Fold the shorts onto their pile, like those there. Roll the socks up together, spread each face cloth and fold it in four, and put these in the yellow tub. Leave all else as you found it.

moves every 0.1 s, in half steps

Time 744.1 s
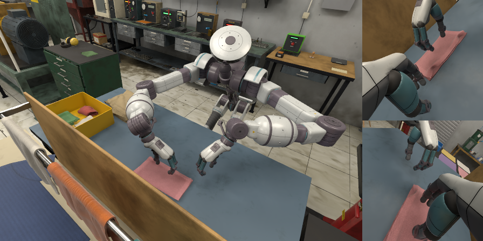C537 R490687402502600499585498448063t521516653i530600655m506600655e450650523 L541684401499600500583501555040t522472653i530412655m505412655e679635421

R496526499
R496540499
R494542497e500514503
R497540497
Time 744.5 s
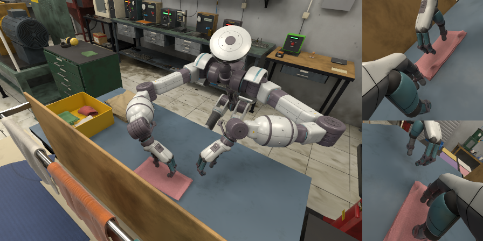C537 R489694402502600499585498448063t521516653i530600655m506600655e450653523 L541685401499600500583501555040t522472653i530412655m505412655e679635421

R499534499
R500528500
R500520500
R500510500
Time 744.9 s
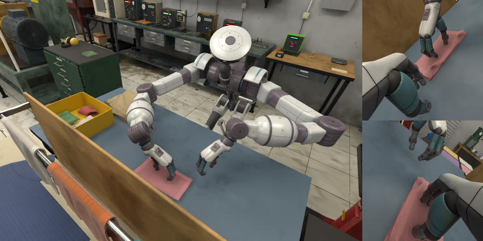C537 R489699402502600499585498448063t521516653i530600655m506600655e451655523 L541684401499600500583501555040t522472653i530412655m505412655e679635421

R500508500
hold
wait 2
Rt500502500i500499500m500499500
R500508500500500500500t500507500i500496500m500498500
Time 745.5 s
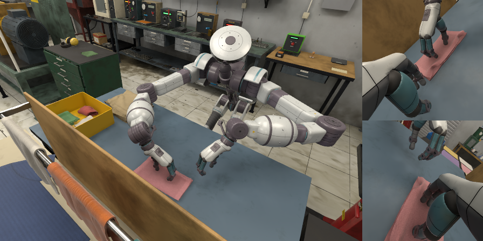C537 R489699402502600499585498448063t521517653i530599655m506600655e451655523 L541684401499600500583501555040t522472653i530412655m505412655e679635421

Rt501514499i500492499m500495499
Rt501521497i500487498m500493498
Rm500493499
Rt500507499i500494500m500495500
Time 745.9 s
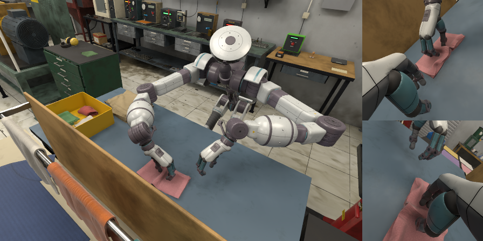C537 R489700402501600499585498448035t522535651i530588653m506593653e451655523 L541684401499600500583501555040t522472653i530412655m505412655e679635421

Rt500499501m500496501 L500500500
Rt500497502i500500501m500498501
R497506500t500495501i500501500
Rt500493501i500503500m500501500
Rt499491501i500504500
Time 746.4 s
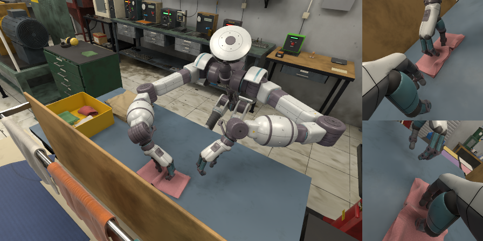C537 R489700402502600499585498448034t522534652i530587654m506590654e451656523 L541684401499600500583501555040t522472653i530412655m505412655e679635421

Rt499494501i500501501m500499501
Rt499495501i500500501
Rt500501500m500500501
Rt501509499i500496499m500498499
Rt501517497i500491498m500496498
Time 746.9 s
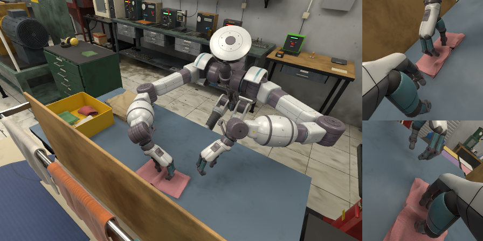C537 R489699402502600499585498448037t521531652i530588654m506589654e451655523 L541684401499600500583501555040t522472653i530412655m505412655e679635421

Rt502523495i500486497m500493498
R499506501499500499500t502520494i500487497m500492498
Ri500490498m500493499
Rt501508498m500495500
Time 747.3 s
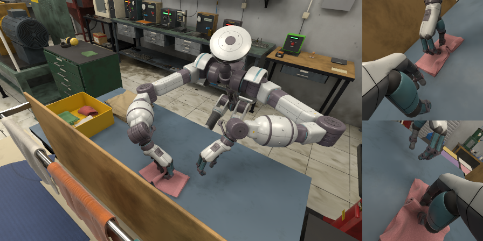C537 R489700402502600498585497448010t523550648i530577652m506581652e450656524 L541684401499600500583501555040t522472653i530412655m505412655e679635421

Rt500506499i499494499m500497500
Rt500507499i499493499m500496500
hold
R500506500t501509497i500491497m500495499
R500506500501500499500t501510497i500490497m500495499
Rt501513496i500489497m500495499
